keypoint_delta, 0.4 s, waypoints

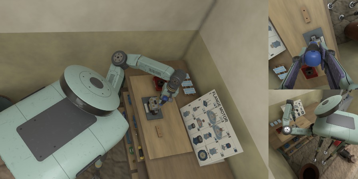R 400 1100 642, 0 100 0, -99 0 14, 31. Base. Camera 1341, 16 83 53, 98 -19 0

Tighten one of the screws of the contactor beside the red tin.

R498502500488500487514500510 B500500500
